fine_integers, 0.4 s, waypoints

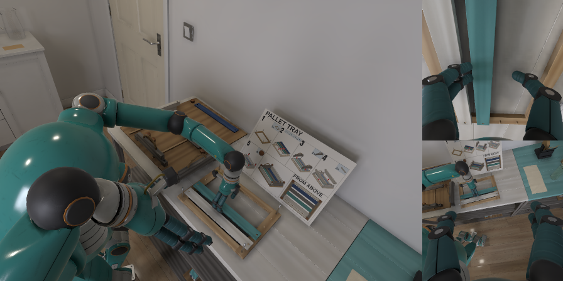R 282 -322 1259, 63 25 -73, 32 -95 -6, 126, tips 0 -75 146, 12 74 147, -12 74 147. L 528 -61 845, 1 -2 -100, 87 49 0, 68, tips 0 43 141, 12 -42 144, -12 -42 145. Base. Camera 220 -587 1683, 28 70 -66, 95 -29 10
28198,-32249,125868,-27452,-4130,-10611,12610,0,-7490,14558,1151,7363,14674,-1152,7363,14674,52845,-6117,84477,15729,27002,-196,6766,0,4278,14112,1151,-4187,14439,-1151,-4208,14477,0,0,0

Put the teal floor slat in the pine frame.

28283,-32344,125822,-27451,-4123,-10600,12610,0,-7487,14559,1151,7360,14675,-1152,7360,14675,52458,-6265,83387,15792,27014,-17,12610,0,6961,14489,1151,-8287,14239,-1152,-8357,14173,-31,6,-2
